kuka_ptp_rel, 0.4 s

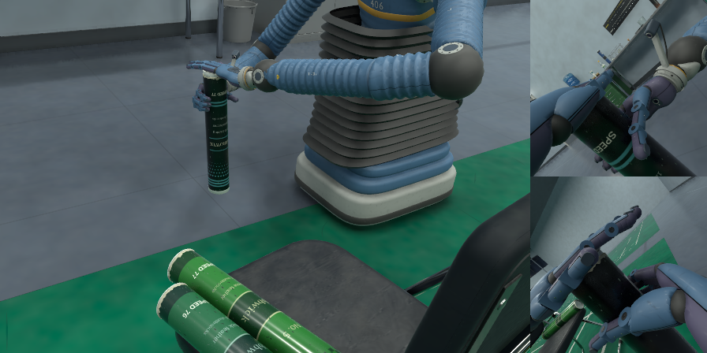R joints 37 36 -39 116 13 -10 112, 691 -11 498, 17 98 1, 98 -17 0, 65, tips 14 4 146, 21 85 143, 5 84 143, -11 86 139. L joints 102 45 -101 115 62 -7 10, 694 -32 492, 17 -50 -85, -25 81 -52, 32, tips 62 -120 83, 27 -161 111, 4 -172 118, -18 -161 114. Torso joints 52. Camera 1385 1251 1080, -49 -71 -50, -84 53 7

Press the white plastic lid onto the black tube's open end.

R: GRIP(50.3)
L: PTP_REL {A1 -0.88, A2 -0.01, A3 0.64, A4 -0.26, A5 -0.55, A6 0.82, A7 -0.26}
L: GRIP(32.1)
L: SET_ring({ring_x 0.3, ring_y 1.2, ring_z 1.1})
